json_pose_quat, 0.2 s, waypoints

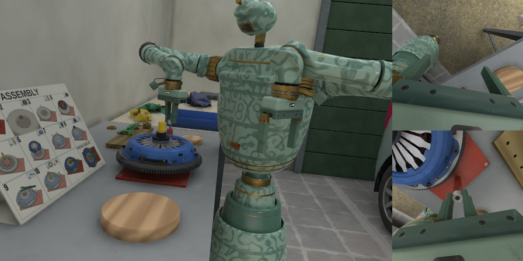R 359 -160 143, 0 0 -100, 26 -97 0, 20. L 373 364 190, 1 1 -100, 100 3 1, 110. Base. Camera 996 839 386, -59 -77 -23, -80 59 9
{"right": {"position": [0.359, -0.160, 0.143], "rotation": [0.000, 0.991, 0.132, 0.000], "gripper": 0.020}, "left": {"position": [0.373, 0.364, 0.190], "rotation": [0.000, -0.696, -0.718, -0.005], "gripper": 0.110}, "base": [0.000, 0.000, 0.000]}

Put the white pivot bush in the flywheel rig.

{"right": {"position": [0.360, -0.160, 0.140], "rotation": [0.000, 0.991, 0.131, -0.003], "gripper": 0.000}, "base": [0.000, 0.000, -0.001]}
